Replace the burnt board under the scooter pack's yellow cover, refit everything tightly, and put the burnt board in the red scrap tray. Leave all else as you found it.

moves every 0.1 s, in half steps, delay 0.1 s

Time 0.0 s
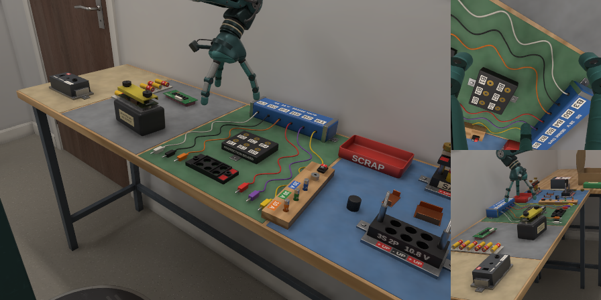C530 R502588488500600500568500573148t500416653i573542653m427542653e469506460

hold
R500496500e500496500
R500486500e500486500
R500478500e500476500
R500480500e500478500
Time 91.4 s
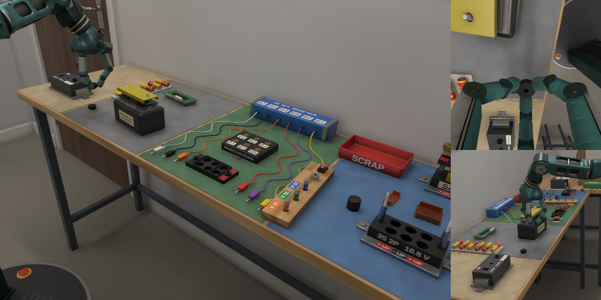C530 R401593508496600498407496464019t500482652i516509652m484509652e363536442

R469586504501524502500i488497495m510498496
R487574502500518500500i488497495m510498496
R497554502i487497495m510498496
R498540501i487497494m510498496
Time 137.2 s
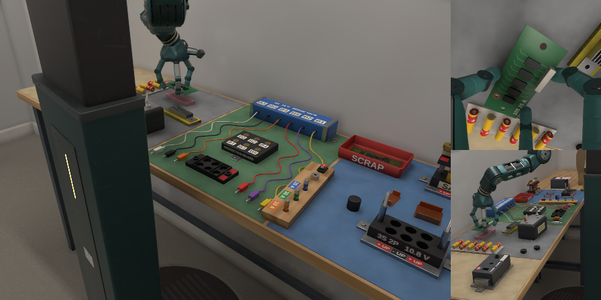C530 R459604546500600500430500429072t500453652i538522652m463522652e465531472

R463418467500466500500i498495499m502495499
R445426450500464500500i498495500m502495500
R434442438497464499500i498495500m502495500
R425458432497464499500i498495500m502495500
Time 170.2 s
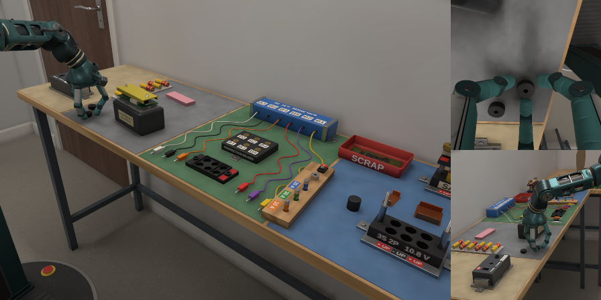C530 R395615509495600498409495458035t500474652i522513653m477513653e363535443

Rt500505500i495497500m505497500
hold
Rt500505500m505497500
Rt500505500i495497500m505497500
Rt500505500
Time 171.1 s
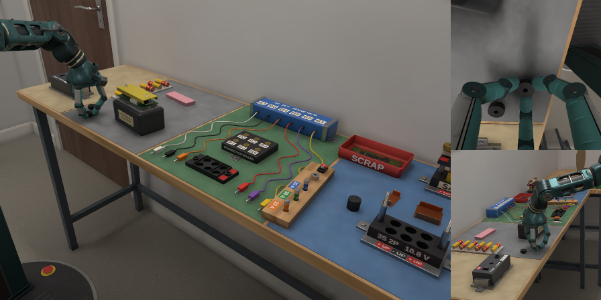C530 R395615509495600498409495458021t500481652i516509652m484509653e363535443

hold
hold
R500490500
R500482500m509495496
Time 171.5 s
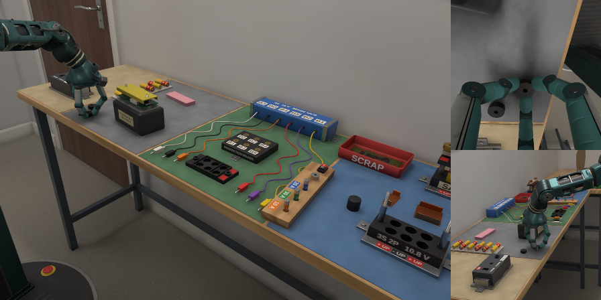C530 R395615509495600498409495458019t500481652i515509652m485509652e363535443

R500474500
R500474500
R500482500
hold
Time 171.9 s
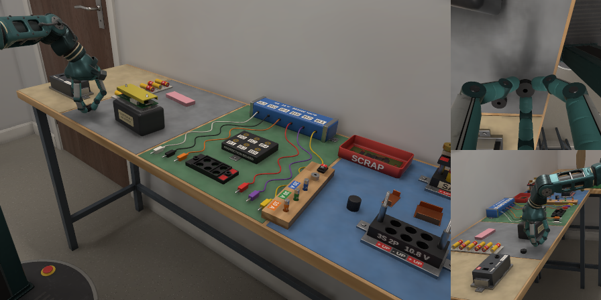C530 R395610509495600498409495458019t500481652i515509652m485509652e363535442

hold
R500500500
R500494500
R502474499500496500500
R504450499500494500500
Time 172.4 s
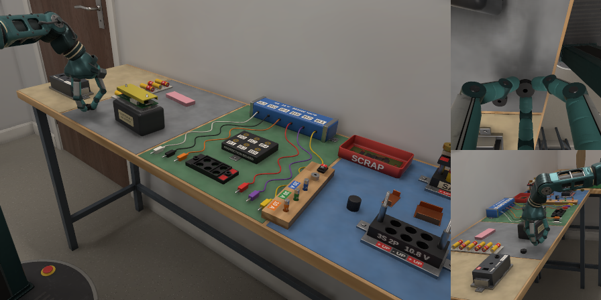C530 R395609509495600498409495458019t500481652i515509652m485509652e363535441

R513424498500490500500
R525410498500488500500
R543408495498486501500
R559418494498486501500
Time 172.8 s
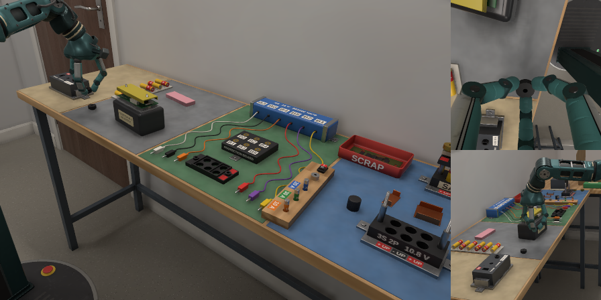C530 R399593509496600498413495451019t500481652i515509652m485509652e363536439

R578434494500486500500
R591454492500486500500
R591472489500488500500i492494496m509494496
R583486490499488498500i492494496m509493496
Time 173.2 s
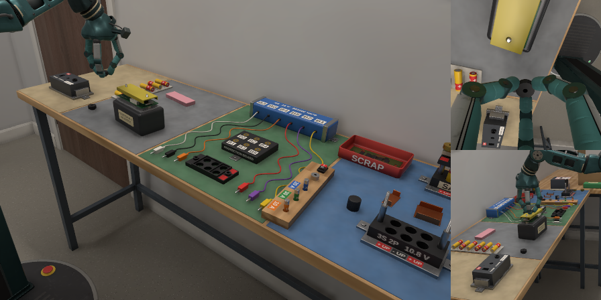C530 R415581507495600497418494443019t500481652i515509652m485509652e369534442

R563498494499490498500i492494496m509493496
R545506496500494500500i492494495m508493495
R527514497500496500500i492493495m508493495
R513516498i492493496m508493495
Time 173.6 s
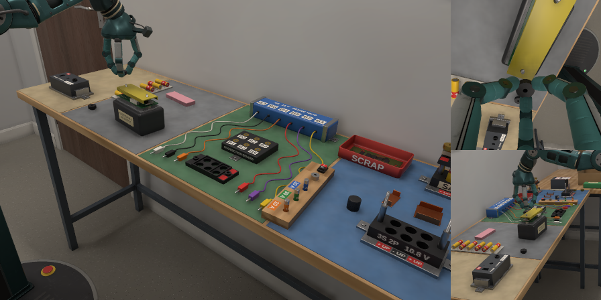C530 R427581506495600496422494438019t500481652i515509652m485509652e376532445

R504512499i492494496m508493495
Ri492493496m508493495
Ri492493496m508493496
Ri492493496m508493496
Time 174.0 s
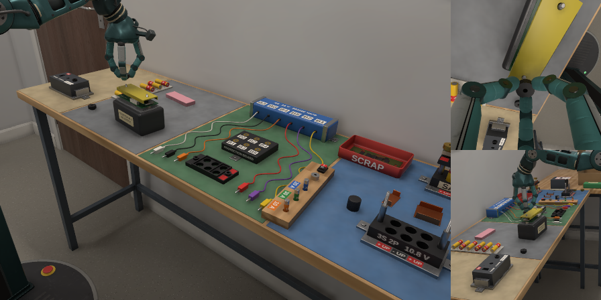C530 R428583506496600496422494437019t500481652i515509652m485509652e377532445

R500500500i492493496m508493496
R500508500i492493495m508493495
R500516500i492493495m508493495
R500518500i492493495m508493495
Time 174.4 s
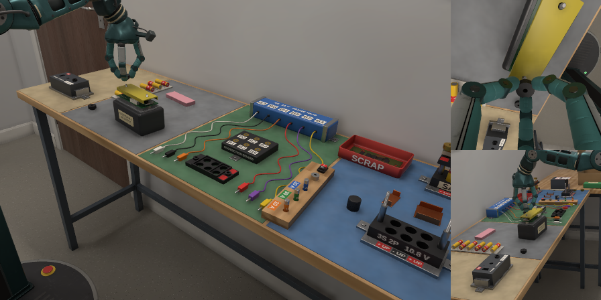C530 R428584506496600496422494438019t500481652i515509652m485509652e377532445

R500516500i492493496m508493496
R500510500i492493496m508493496
R500508500i492493496m508493496
R500506500t500508496i492493495m508493495
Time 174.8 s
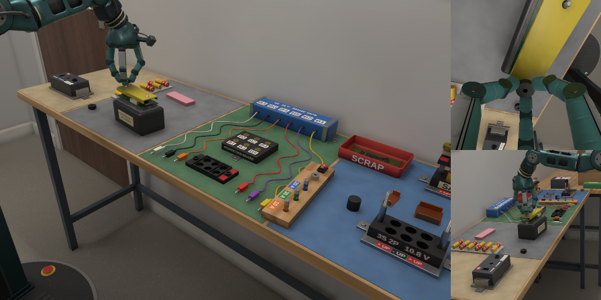C530 R428586506496600496422494438019t500481652i515509652m485509652e377532445

R500506500i492493495m508493495
Ri492493495m508493495
Ri493493496m508493496
Ri493493496m508492496
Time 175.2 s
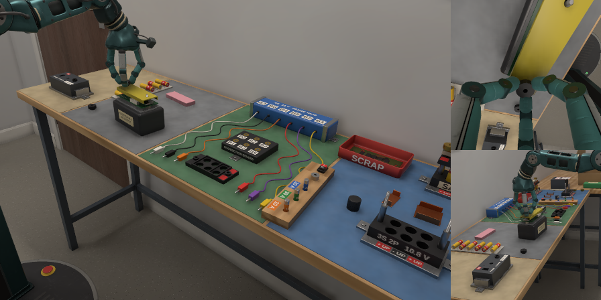C530 R428588506496600496422494438019t500482651i515509652m484509652e377532445

Ri493493496m508492496
R500498500502506499500t500509496i491492495m510491494
R500498500500544500500i490491494m511491493
R502498499500588500500t500510496i490491494m511491493
R503498501500612500500i490491495m511491494
R503498501500618500500i490491495m511491494
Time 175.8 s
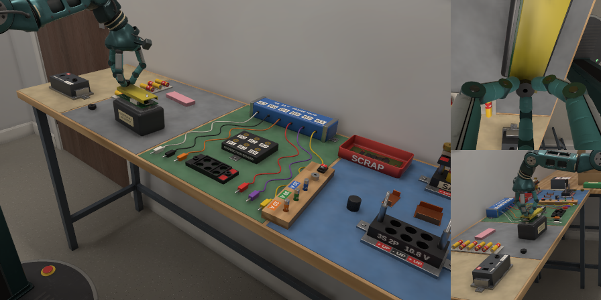C530 R428588506495600498407494463019t500482651i515509652m485509652e377531447

R502498499500618500500i490491494m511490493
R502498499500618500500i490491494m511490494
R500498500500618500500i490491493m511490493
R500498500500618500500i490491494m511490494
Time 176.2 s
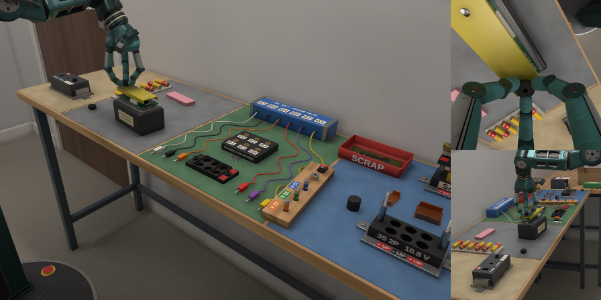C530 R428588506495600503410494543019t500482652i515509652m485509652e380525456

R502498499500618500500i490491494m511490494
R502498499498618501500i490491494m511490494
R500498500499618503500i490491493m511490493
R500498500501618502500i490491493m511490493
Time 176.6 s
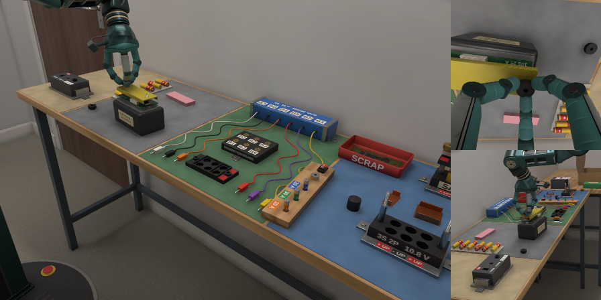C530 R428588506499600506462494592019t500482652i515509652m485509652e388515466

R500498500501618502500i490491494m510490493
R499498498501618502500i490491494m510491493
R500498500503618501500i490491494m510491493
R500498500504620502500i490491494m510491493
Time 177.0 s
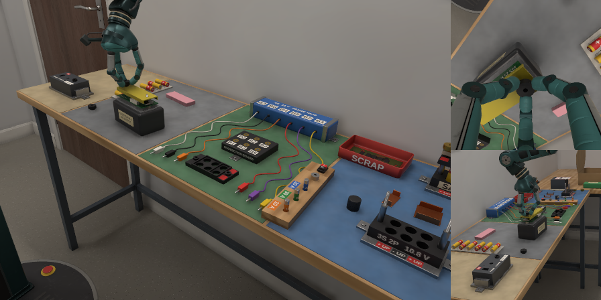C530 R428588506504600504551495586019t500482652i515509652m485509652e397505470

R500498500504620502500i490491494m510491494
R500498500504618502500i490491494m510491494
R500498500503618501500t500510495i490491494m510491494
R500500500503618501500i490491494m510491494
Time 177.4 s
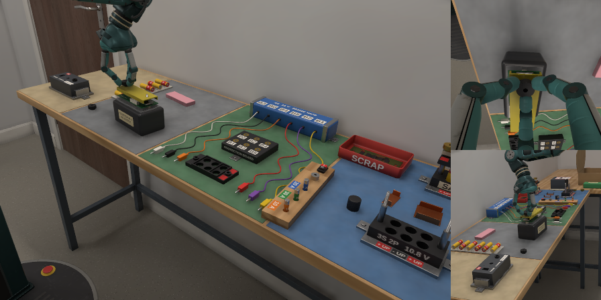C530 R428588506506600500598494521019t500482652i515509652m485509652e399511463

R501498502504618499500i490491494m510491494
R501498502504620499500i490491494m510491494
R501498502504620499500i490491494m510491494
R501498502504620499500i491491494m510491494
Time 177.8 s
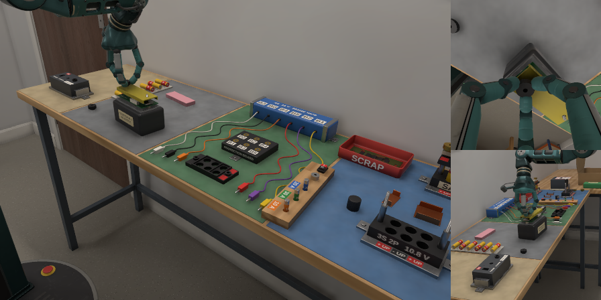C530 R428588506505600495581493442019t500481652i515509652m485509652e393522452

R501498502503618498500i491491494m510491494
R501498502502618499500i491491494m510490494
R501498502502618499500i491491495m510490494
R501498502503610498500t500508496i493493496m508493495
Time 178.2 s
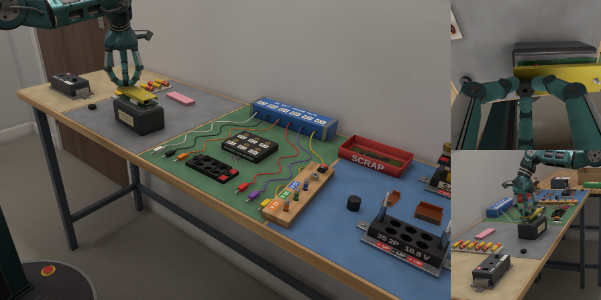C530 R428588506500600493512493401019t500481651i515509652m485509652e384529445

R501498502503574498500t500503499i498498499m503497499
R501498502502528499500t500499500i501500500m499500500
R501498502500464500500t500498500
R500500500500414500500t500498500i501501499m499501499
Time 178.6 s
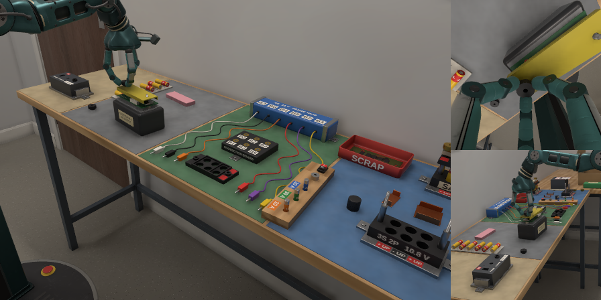C530 R428588506498600495460495409021t500481652i516509652m484509653e379532443

R500500500500388500500t500498500i502501499m498501499
R500500500500384500500t500495500i505503500m495503500
R500500500500382500500t500494500m495503500
R500500500500382500500t500496501i504502501
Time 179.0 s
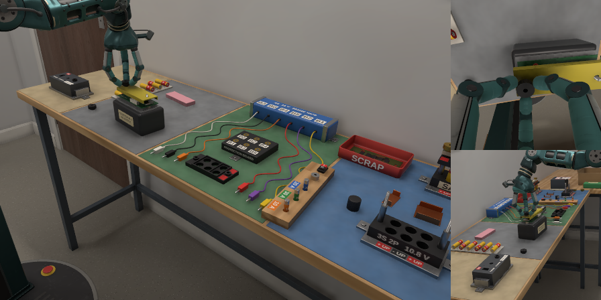C530 R428588506502600494527494404027t500478652i518511651m481511652e385529446

R500500500500384500500m498501500
R500500500500384500500
R500500500498384501500
R500498500498384501500
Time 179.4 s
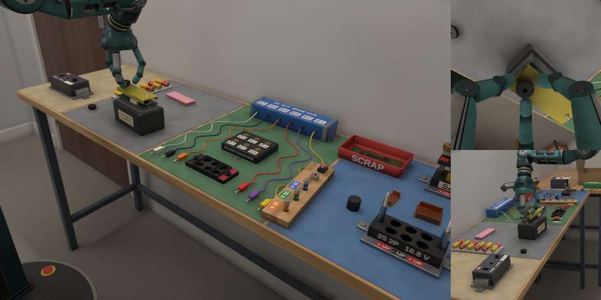C530 R428588506506600498589494455035t500473653i522513652m478513652e394520454

R498498501500384500500
R498498501500384500500
R498498501500384500500
R500498500500384500500
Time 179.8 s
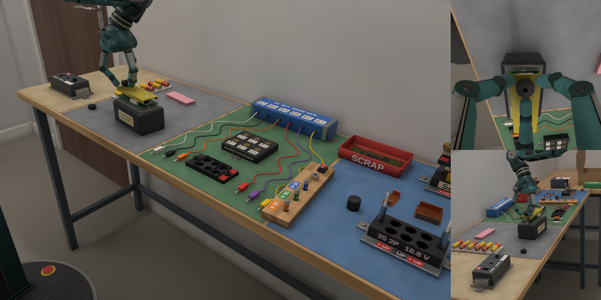C530 R428588506506600502594494534035t500474653i522513652m478513652e399510464

R499500498498382501500
R500500500499382498500
R500500500499384498500
R497500499499384498500
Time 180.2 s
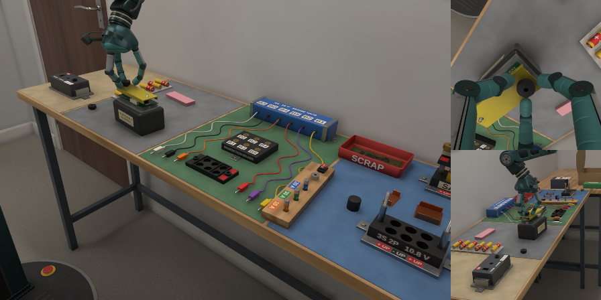C530 R429587506502600506538494592035t500474653i522513652m478513652e396506470

R499500498499384498500
R499500498500384500500
R500500500500384500500
R500500500499390498500
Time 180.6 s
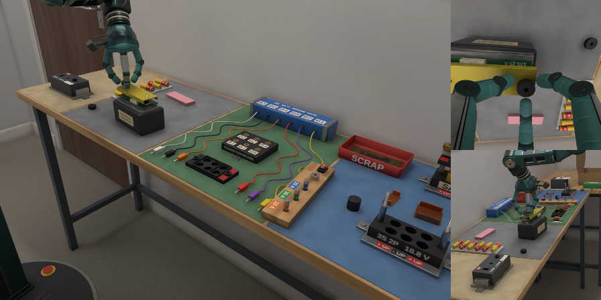C530 R428588506498600506459494591035t500474653i522513652m478513652e387517465

R499500498499428498500
R499500498
hold
hold
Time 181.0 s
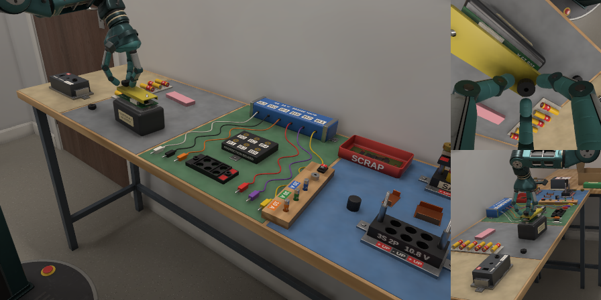C530 R428587506496600503419494558035t500474653i522513652m478513652e382523459

hold
hold
Rt500506500i496498500m504498500
Rm508495500
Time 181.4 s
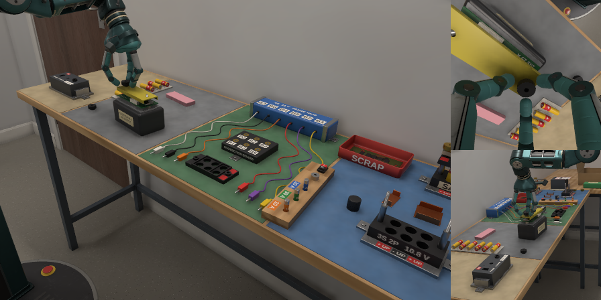C530 R428588506496600503419494558035t500474653i522513652m478513652e382523459

Rt500506500i496498500m504498500
Rt500506500i496498500m504498500
Ri496498500m503498500
Rt500502499i498499499m502499499
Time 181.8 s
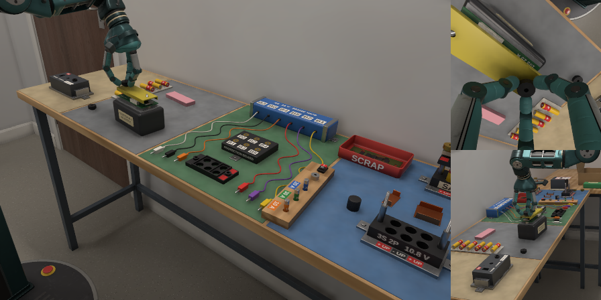C530 R428588506496600503419494558023t500481653i518510653m483510652e382523459

Rt500504497i495497497m506497497
Rt500507496i491495495m510494495
R500500500500524500500t500508496
R499500498500568500500
R497500499500602500500i491495496
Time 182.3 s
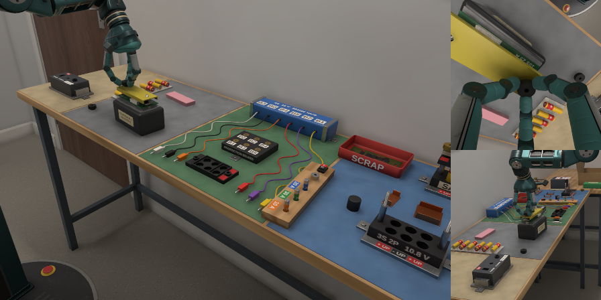C530 R428588506496600504426494567020t500482652i516509652m485509652e382523459

R497500499500614500500t500508497i490494495m510494495
R497500499498616501500t500509496i489494494m511494494
R497498499501616502500i489493494m512493494
R498498501501616502500
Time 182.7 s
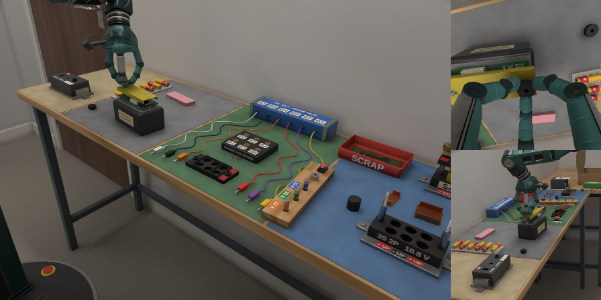C530 R428588506500600506497494600019t500482652i516509651m485509652e390513467

R498498501500616500500
R498498501500616500500
R498500501500616500500
R501500502501616502500
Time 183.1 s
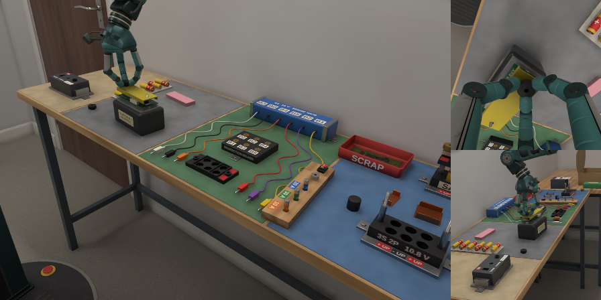C530 R428588506505600504571494570019t500482652i516509651m485509652e398506469

R501498502503614501500
R501498502503614501500
R501500502502616499500
R501500502500616500500
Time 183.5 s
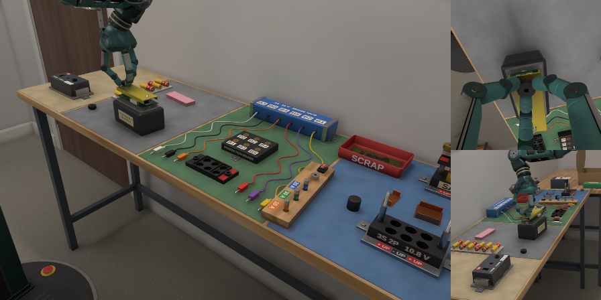C530 R428588506506600500600494497019t500482652i516509651m485509652e398513461

R501500502502616499500
R503500501502616499500
R503500501502616499500
R503500501500616500500
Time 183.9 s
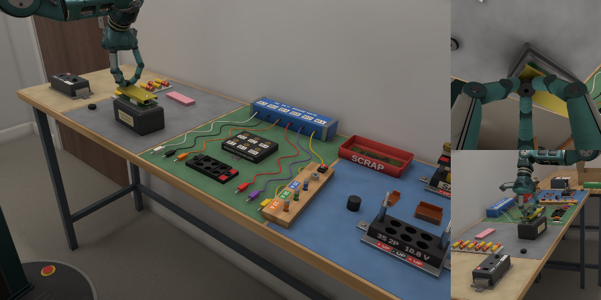C530 R428588506504600495566494425019t500482652i516509651m485509652e391523451

R502500499500616500500
R502500499502616499500
R502500499502616499500
R502498499502592499500t500505498i495496497m506496497
